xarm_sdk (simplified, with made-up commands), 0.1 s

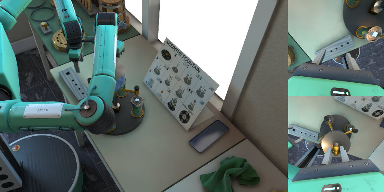R 540 -113 327, 0 0 -100, 71 -71 0, 27. L 424 97 171, 0 0 -100, -39 -92 0, 70. Base. Camera 361 -1007 1174, 23 61 -76, 94 -33 1
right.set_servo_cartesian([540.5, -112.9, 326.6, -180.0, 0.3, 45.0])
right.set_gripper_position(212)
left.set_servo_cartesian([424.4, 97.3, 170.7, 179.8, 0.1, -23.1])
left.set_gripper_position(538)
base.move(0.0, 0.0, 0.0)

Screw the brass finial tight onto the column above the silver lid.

right.set_servo_cartesian([540.7, -112.4, 325.8, -180.4, 0.0, 18.0])
right.set_gripper_position(153)
left.set_servo_cartesian([424.5, 97.2, 170.7, 179.8, 0.1, -23.1])
base.move(0.0, -0.1, 0.0)
